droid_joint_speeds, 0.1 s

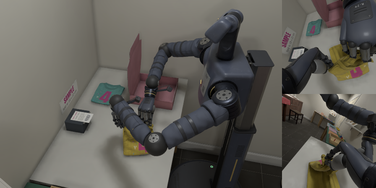R joints 56 42 -84 121 62 -30 8, 380 35 161, -4 37 -93, 32 88 34, 0, tips 15 37 124, 22 50 126, 9 52 126, -12 47 121, -28 49 109. L joints 70 27 -79 87 86 -72 -15, 504 47 153, -23 22 -95, -25 93 27, 0, tips 12 -47 123, 22 -48 125, 1 -53 126, -13 -47 121, -28 -49 109. Torso joints 728. Base. Camera 393 1143 1264, 2 -77 -63, -100 -3 0

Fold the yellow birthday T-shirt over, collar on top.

[0.11, -0.22, -0.09, -0.17, 0.26, 0.00, -0.25, 1.00, 0.000, 0.000, 0.000, 0.000, 0.000, 0.000, 0.000, 0.000, 0.000, 0.000, 0.000, 0.000, 0.000, 0.000, 0.000, -0.05, 0.27, 0.05, 0.18, -0.01, 0.02, 0.06, 1.00, 0.000, 0.000, 0.000, 0.000, 0.000, 0.000, 0.000, 0.000, 0.000, 0.000, 0.000, 0.000, 0.000, 0.000, 0.000, 0.000, 0.005, 0.000, -0.19]
